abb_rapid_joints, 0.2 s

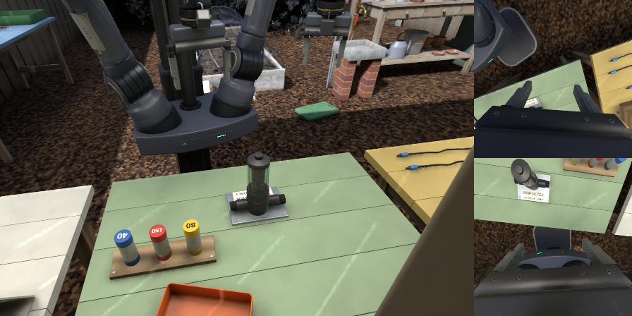R joints -19 20 28 87 -23 90 49, 377 -38 319, 0 0 -100, 0 -100 0, 110. L joints 6 -4 4 97 -20 87 -38, 349 319 305, -1 0 -100, 61 79 -1, 80. Torso joints 459. Base. Camera 1003 -191 559, -75 28 -60, 37 93 -2
T_ROB_R: MoveAbsJ [-18.6,20.3,27.8,86.6,-23.0,90.3,49.1], vmax, fine, tool0;
T_ROB_R: g_MoveTo 110.0;
T_ROB_L: MoveAbsJ [5.8,-3.7,4.2,96.7,-19.9,87.2,-38.3], vmax, fine, tool0;
T_ROB_L: g_MoveTo 79.9;
Set_torso [458.7];
Set_base [0.0,0.0,0.0];

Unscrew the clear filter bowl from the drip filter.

T_ROB_R: MoveAbsJ [-13.6,15.2,26.5,89.9,-21.9,90.0,42.7], vmax, fine, tool0;
T_ROB_L: MoveAbsJ [1.9,1.5,7.5,96.8,-20.2,84.0,-50.2], vmax, fine, tool0;
T_ROB_L: g_MoveTo 78.4;
Set_base [-0.2,0.0,0.0];
